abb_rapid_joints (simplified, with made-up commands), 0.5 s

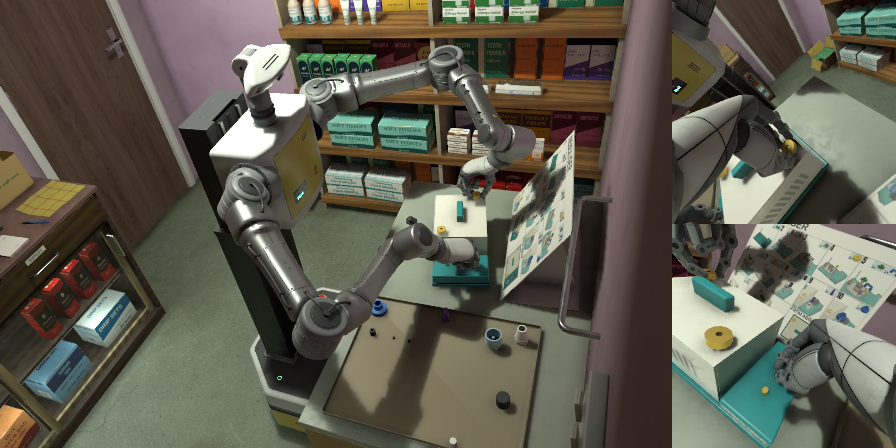R joints 58 51 -79 124 28 -50 81, 565 -26 60, -5 29 -95, 90 43 9, 0, tips 18 46 133, 26 60 136, 6 56 132, -11 44 70. L joints 84 49 -80 93 124 -103 -125, 565 197 128, -1 -1 -100, 99 -12 0, 18, tips 16 -34 134, 26 -70 136, 4 -66 135, -11 -45 62. Torso joints 663. Base. Camera 832 -1060 1168, -39 65 -65, 91 37 -18
T_ROB_R: MoveAbsJ [57.7,51.4,-79.1,123.7,28.0,-49.9,80.9], v10, fine, tool0;
T_ROB_R: g_MoveTo 0.0;
T_ROB_R: Set_thumb [17.9,46.0,132.6];
T_ROB_R: Set_index [26.0,60.3,135.5];
T_ROB_R: Set_middle [6.3,56.1,131.6];
T_ROB_R: Set_ring [-11.0,44.1,70.1];
T_ROB_L: MoveAbsJ [84.1,48.5,-80.4,92.6,124.0,-103.3,-125.0], v10, fine, tool0;
T_ROB_L: g_MoveTo 17.5;
T_ROB_L: Set_thumb [15.9,-34.0,133.7];
T_ROB_L: Set_index [26.1,-69.6,135.5];
T_ROB_L: Set_middle [3.9,-65.9,134.7];
T_ROB_L: Set_ring [-11.0,-44.9,62.1];
Set_torso [662.8];
Set_base [0.0,0.0,0.0];

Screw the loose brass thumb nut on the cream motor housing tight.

T_ROB_R: MoveAbsJ [56.9,51.1,-79.5,122.9,27.8,-49.5,80.8], v20, fine, tool0;
T_ROB_R: g_MoveTo 3.3;
T_ROB_R: Set_thumb [17.3,40.9,134.3];
T_ROB_R: Set_index [25.9,60.1,135.5];
T_ROB_R: Set_middle [7.2,60.5,135.1];
T_ROB_R: Set_ring [-11.0,44.1,70.2];
T_ROB_L: MoveAbsJ [84.1,48.5,-80.6,92.5,123.7,-103.3,-124.9], v10, fine, tool0;
T_ROB_L: g_MoveTo 32.6;
T_ROB_L: Set_thumb [14.7,-26.6,134.1];
T_ROB_L: Set_index [25.2,-76.0,134.9];
T_ROB_L: Set_middle [6.0,-74.3,135.9];
T_ROB_L: Set_ring [-11.0,-43.5,68.7];
